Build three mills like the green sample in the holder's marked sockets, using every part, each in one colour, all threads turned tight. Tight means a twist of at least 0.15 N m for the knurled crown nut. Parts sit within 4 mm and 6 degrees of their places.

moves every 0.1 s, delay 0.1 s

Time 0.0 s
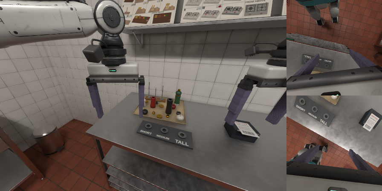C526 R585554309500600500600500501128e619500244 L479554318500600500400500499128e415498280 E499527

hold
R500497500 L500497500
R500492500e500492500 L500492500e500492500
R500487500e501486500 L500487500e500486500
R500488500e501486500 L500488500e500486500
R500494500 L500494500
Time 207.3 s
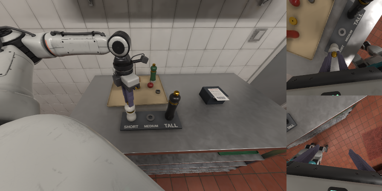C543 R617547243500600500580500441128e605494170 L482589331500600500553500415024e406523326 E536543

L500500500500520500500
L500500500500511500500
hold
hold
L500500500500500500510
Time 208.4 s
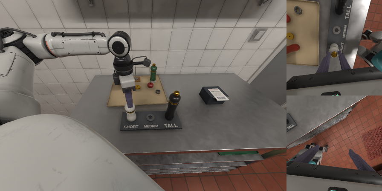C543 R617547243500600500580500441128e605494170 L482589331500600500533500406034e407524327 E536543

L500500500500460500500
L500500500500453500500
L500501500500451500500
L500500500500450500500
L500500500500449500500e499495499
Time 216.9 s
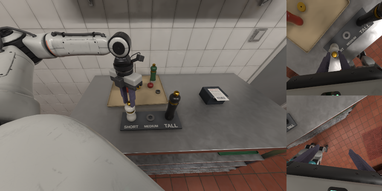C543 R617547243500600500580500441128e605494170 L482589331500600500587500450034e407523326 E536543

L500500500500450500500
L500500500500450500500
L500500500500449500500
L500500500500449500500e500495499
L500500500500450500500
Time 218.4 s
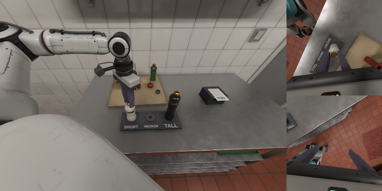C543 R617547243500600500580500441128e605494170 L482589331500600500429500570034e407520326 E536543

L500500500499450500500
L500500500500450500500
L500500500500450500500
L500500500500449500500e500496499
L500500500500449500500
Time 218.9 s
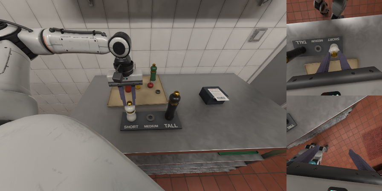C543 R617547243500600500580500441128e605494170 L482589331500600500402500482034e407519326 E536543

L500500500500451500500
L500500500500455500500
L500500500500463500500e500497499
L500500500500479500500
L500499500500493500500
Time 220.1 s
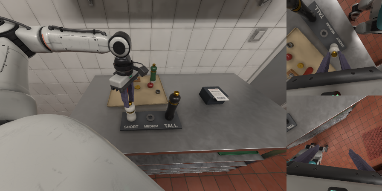C543 R617547243500600500580500441128e605494170 L482589331500600500456500410028e407518325 E536543

hold
L500500499500503500500
L500500499500515500494
L500500500500529500500
L500501500500542500500e500501500
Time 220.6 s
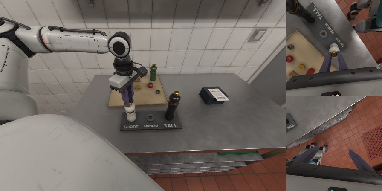C543 R617547243500600500580500441128e605494170 L482589331500600500442500419024e407518325 E536543

L500501500500550500500
L500501500500553500500
L500501500500554500500e499501500
L500501500500554500500
L500501500500554501500
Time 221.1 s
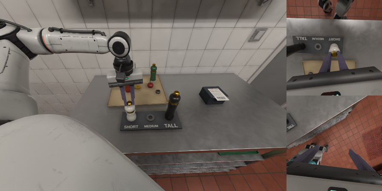C543 R617547243500600500580500441128e605494170 L482589331500600500400500491024e406519325 E536543

L500501500500554501500
L499501500500554500500e500501500
L499501500500553500500
L499501500500553501500
L499501500500554501500
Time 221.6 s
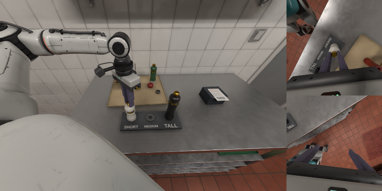C543 R617548243500600500580500441128e605494170 L482589331501600500440500580024e406520326 E536543

L500501500500554500500e500501500
L500501500500554500500
L500501500501554500500
L500501500500554500500e499500500
L500501500500554500500
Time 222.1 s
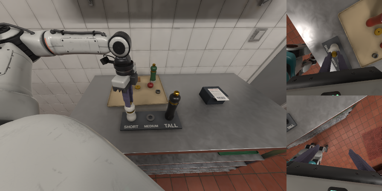C543 R617547243500600500580500441128e605494170 L482589331500600500537500593024e407522326 E536543

L500501500500554500500
L500501500500554500500
L499501500500554500500e500502500
L499501500500554500500
L500501500500553500500
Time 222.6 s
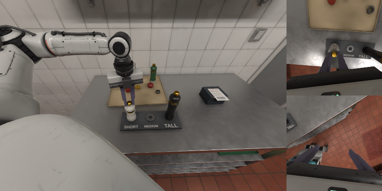C543 R617547243500600500580500441128e605494170 L482589331500600500599500516024e407522326 E536543

L500501501500553500500e500500500
L500501501500554500500
L500501500500553500500
L500501500500546500500
L500501500500537500500
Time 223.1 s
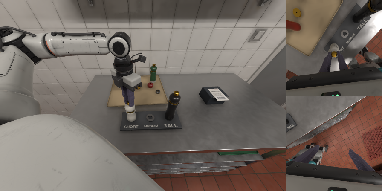C543 R617547243500600500580500441128e605494170 L482589331500600500566500425024e407523327 E536543

L500501500500526500500e501499500
L500501500500515500500
L500501500500507500500
hold
hold
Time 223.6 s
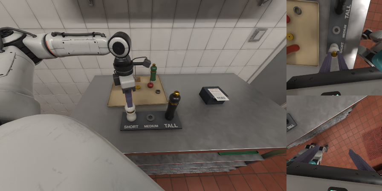C543 R617547243500600500580500441128e605494170 L482589331500600500528500404024e407524327 E536543

L500501501500499500510
hold
hold
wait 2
L500500500
L500500500500498500500
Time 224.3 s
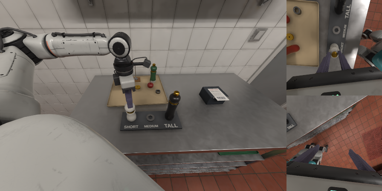C543 R617547243500600500580500441128e605494170 L482590331500600500529500404034e407524326 E536543

L500500500500486500500
L500500500500472500500
L500500500500460500500
L500500500500453500500e500496499
L500500500500450500500
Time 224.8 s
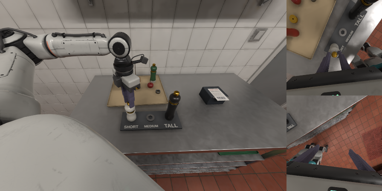C543 R617547243500600500580500441128e605494170 L482590331500600500569500428034e407524327 E536543

L500499500500450500500
L500500500500450500500
L500500500500449500500e500495499
L500500500500449500500
L500499500500450500500
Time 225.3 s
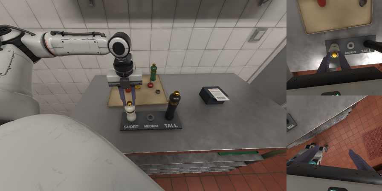C543 R617547243500600500580500441128e605494170 L482589331500600500599500516034e406522326 E536543

L500500500500450500500
L500500500500450500500
L500500500500450500500e502497500
L500500500500449500500
L500500500500449500500
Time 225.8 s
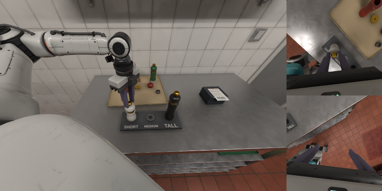C543 R617547243500600500580500441128e605494170 L482589331500600500544500590034e407522326 E536543

L500500500499450500500e500496499
L500500500499450500500
L500500500500449500500
L500500500500449500500
L500500500500450500500e500496499
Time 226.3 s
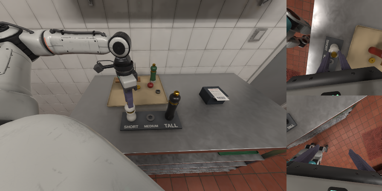C543 R617547243500600500580500441128e605494170 L482589331500600500451500587034e407521326 E536543

L500500500500450500500
L500500500500450500500
L500500500500450500500
L500500500500449500500e500495499
L500500500500449500500
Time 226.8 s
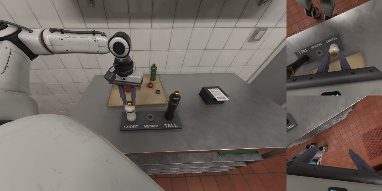C543 R617547243500600500580500441128e605494170 L482589331500600500401500511034e407520326 E536543

L500500500500450500500
L500500500500450500500
L500500500500450499500e499497498
L500500500500455499500
L500500499500463500500
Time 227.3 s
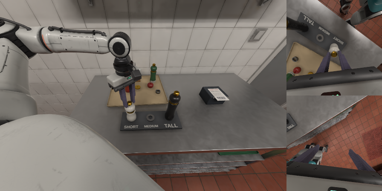C543 R617547243500600500580500441128e605494170 L482589331500600500433500425034e407518325 E536543

L500500500500478500500
hold
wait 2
L500500500500500500486
hold
hold
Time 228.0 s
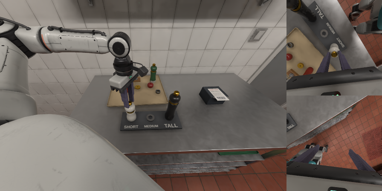C543 R617547243500600500580500441128e605494170 L482589331500600500456500410034e407518325 E536543

hold
hold
hold
L500500500500508500500
L500500500500523500494
L500500500500537500500
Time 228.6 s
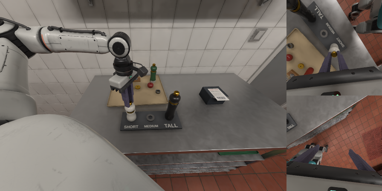C543 R617547243500600500580500441128e605494170 L482589331500600500452500413024e407518325 E536543

L500500500500546501500e501499501
L500500500500551501500
L500500499500554500500
L500500499500554500500e500501500
L500500500500554501500
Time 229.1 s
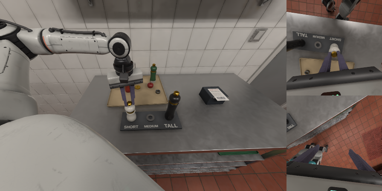C543 R617547243500600500580500441128e605494170 L482590331501600500402501480024e406520325 E536543

L500500500500554501500
L499500500500554501500
L499500500500554500500e500501500
L499500500500554500500
L500500500500554501500
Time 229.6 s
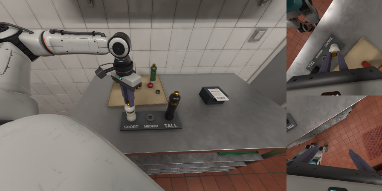C543 R617547243500600500580500441128e605494170 L482590331501600500432501574024e406521326 E536543

L500500500501554501500
L500500500501553500500e501499500
L500500500500553500500
L500500500500554500500
L500500500500554500500
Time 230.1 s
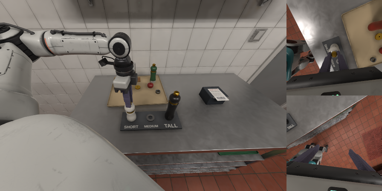C543 R617547243500600500580500441128e605494170 L482590331500600500527500596024e407521326 E536543

L500500500500554500500e499501500
L500500500500554500500
L500500500500554500500
L499500500500554500500e498500499
L499500500500554500500
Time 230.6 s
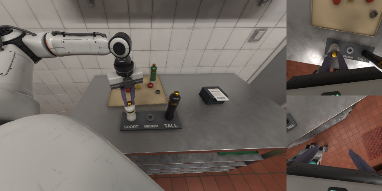C543 R617547243500600500580500441128e605494170 L482590331500600500596500527024e407523327 E536543

L500500500500554500500
L500500500500554500500
L500500500500554500500e500500500
L500500500500550500500
L500500500500543500500
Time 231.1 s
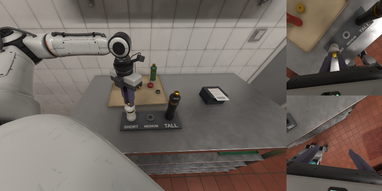C543 R617547243500600500580500441128e605494170 L482589331500600500574500432024e407523326 E536543

L500500500500533500500
L500500500500521500500
L500501500500511500500
hold
hold
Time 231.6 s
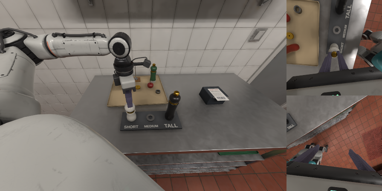C543 R617547243500600500580500441128e605494170 L482590331500600500529500404024e407524327 E536543

L500500500500500500511
hold
hold
hold
hold
hold
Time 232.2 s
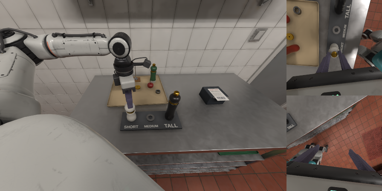C543 R617547243500600500580500441128e605494170 L482590331500600500529500404035e407524327 E536543

L500499500
L500491500
L500480502
L501468507500497499500e500489498
L501464516501493498500e500487497
L501477531502488495500
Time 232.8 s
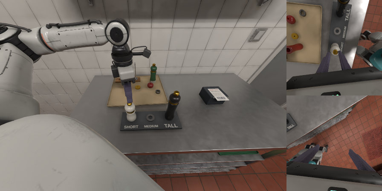C543 R617547243500600500580500441128e605494170 L482579333501600501532500405035e407522326 E536543

L502495545503482493500
L502508553504479493500
L502514554505479494500
L502516553505479494500
L502516553506479494500e502502502
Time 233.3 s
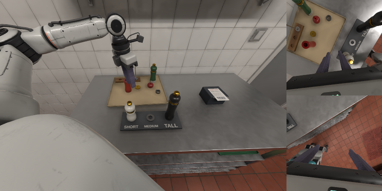C543 R617547243500600500580500441128e605494170 L483579358511599509562500422035e406523326 E536543

L501516553507479494500
L501515554508479495500
L501515554508479495500
L501515554508479496500
L500516554509479497500
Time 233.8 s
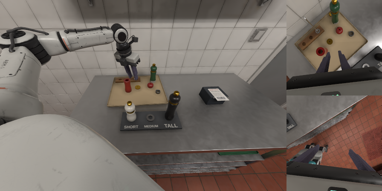C543 R617547243500600500580500441128e605494170 L484587388514596526588500453035e410524329 E536543

L500516554509479497500e522501510
L499515554509479498500e526501510
L499514553509480498500e532503512
L499515549509481499500
L499515544508483500500
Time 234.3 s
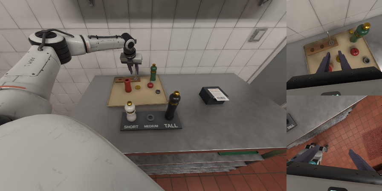C543 R617547243500600500580500441128e605494170 L483595417505590543599500490035e425526335 E536543

L499515530506488500500
L500514516504494500500
L500509506
L500503502501499500500
hold
